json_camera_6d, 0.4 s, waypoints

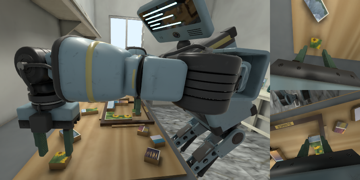R 9 90 561, -4 97 25, 14 25 -96, 38. L -197 150 308, -4 97 25, 100 3 6, 51. Base. Camera 291, 4 -97 -25
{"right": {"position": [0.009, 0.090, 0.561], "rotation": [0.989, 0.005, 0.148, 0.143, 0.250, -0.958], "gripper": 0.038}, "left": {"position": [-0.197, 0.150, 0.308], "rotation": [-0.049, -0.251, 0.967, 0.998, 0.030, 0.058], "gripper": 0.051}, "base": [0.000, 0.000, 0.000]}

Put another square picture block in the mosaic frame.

{"right": {"position": [0.010, 0.094, 0.562], "rotation": [0.989, 0.004, 0.150, 0.144, 0.250, -0.957], "gripper": 0.030}, "left": {"position": [-0.198, 0.158, 0.319], "rotation": [-0.048, -0.251, 0.967, 0.998, 0.030, 0.058], "gripper": 0.051}, "base": [0.000, 0.000, 0.000]}
